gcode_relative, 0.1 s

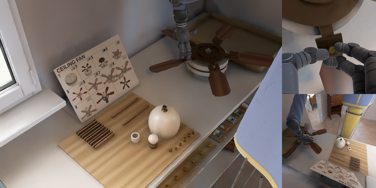R 898 -249 922, -24 3 -97, -88 41 23, 0, tips 0 -11 157, 15 19 162, -15 -1 155. Base. Camera -250 747 1996, 64 -39 -66, -55 -84 -3

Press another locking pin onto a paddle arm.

G91 G1 X-0.6 Y-0.5 Z-0.4 A-0.2 B0.7 C0.0 S0.0
